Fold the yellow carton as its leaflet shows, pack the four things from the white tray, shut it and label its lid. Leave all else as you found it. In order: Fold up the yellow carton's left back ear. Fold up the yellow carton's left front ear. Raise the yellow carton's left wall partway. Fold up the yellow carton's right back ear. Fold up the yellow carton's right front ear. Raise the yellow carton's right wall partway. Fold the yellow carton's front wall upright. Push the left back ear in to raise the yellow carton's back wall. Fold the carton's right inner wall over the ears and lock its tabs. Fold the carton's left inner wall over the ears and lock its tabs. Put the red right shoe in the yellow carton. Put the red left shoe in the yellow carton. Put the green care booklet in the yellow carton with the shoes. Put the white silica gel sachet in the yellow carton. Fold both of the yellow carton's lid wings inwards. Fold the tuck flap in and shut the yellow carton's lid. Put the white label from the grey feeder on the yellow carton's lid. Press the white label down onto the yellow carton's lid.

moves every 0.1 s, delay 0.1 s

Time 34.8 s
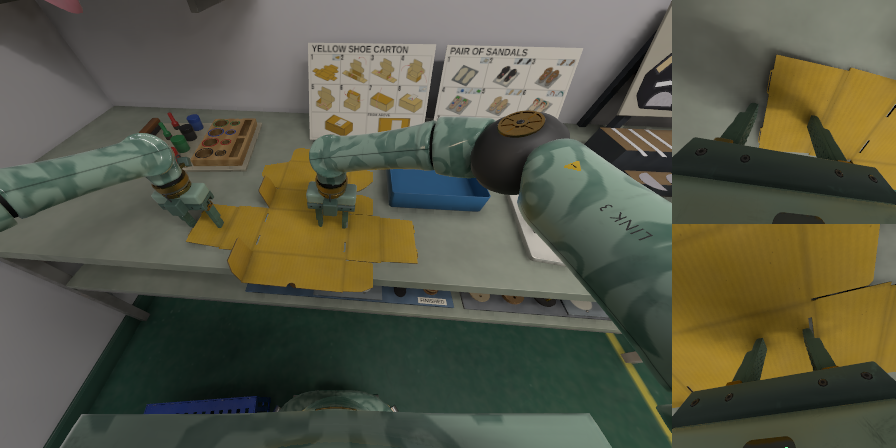C552 R497625345500600500600500491052e553543308 L413626345506600499599494491070e382551281 E500552

L507499500
L504498501
L504497501
L504494501
L504490500
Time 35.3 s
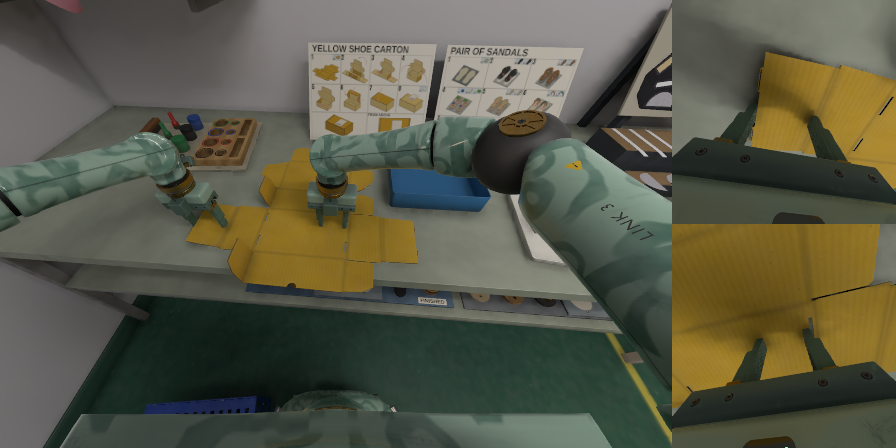C552 R497625345500600500600500491052e553543308 L416625344506600499599494491070e383551281 E500552

L506487500500500501500
L507486500500500503500
L509486500500500504500
L510486500500500504500
L512486500500500504500
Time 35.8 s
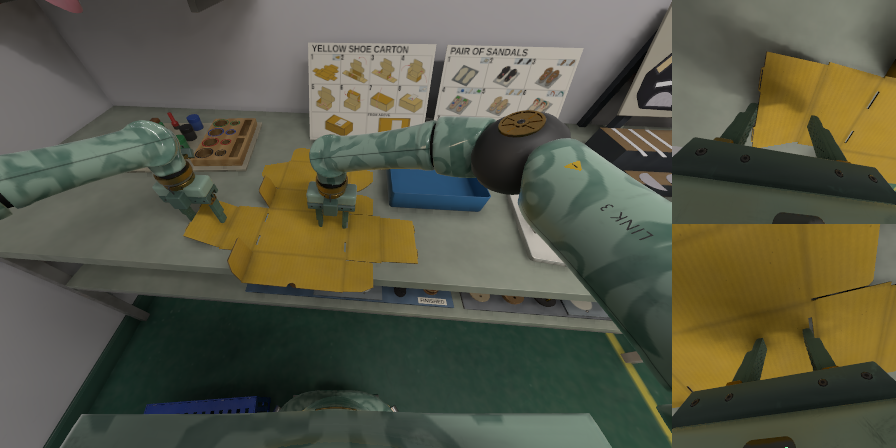C552 R497625345500600500600500491052e553543308 L417618344501600500600498491070e383547282 E500552

L513486500500500504500
L514488500500500504500e506489507
Re498501500 L515490500501500504500e507489507
L515492500500500503500
L513493499500501502500
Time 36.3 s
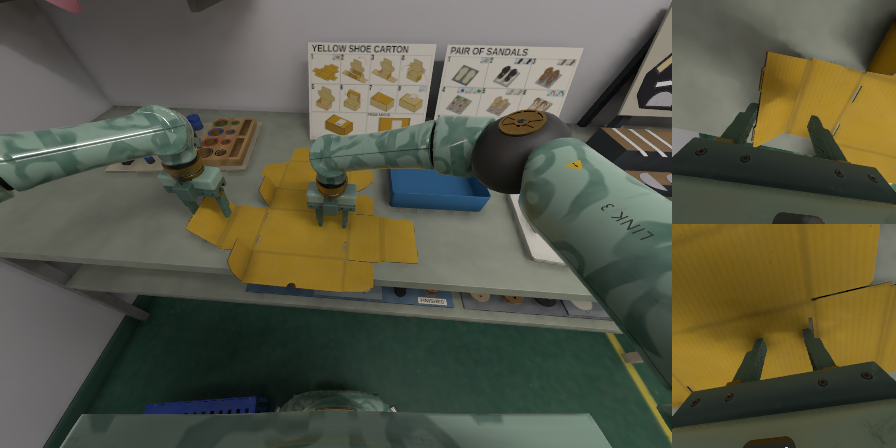C552 R497624345500600500600500491052e553543308 L423611344493600501599507491070e386542285 E500552

L509496500
L504499500500500500500
hold
hold
L482505503499500492500
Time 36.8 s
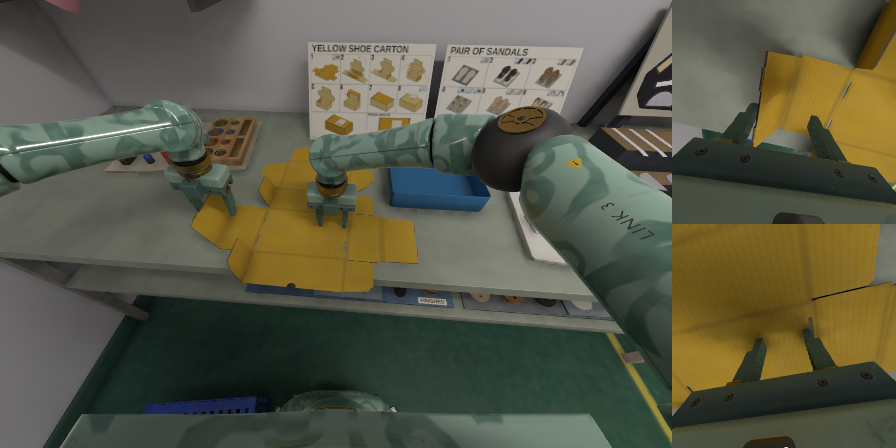C552 R497624345500600500600500491052e553542308 L427609343491600501599509491070e387541287 E500552

L465510505499500484500
L463521505499499481500
L476527504499500481496
L490524503498500481500
L498515502498500481486
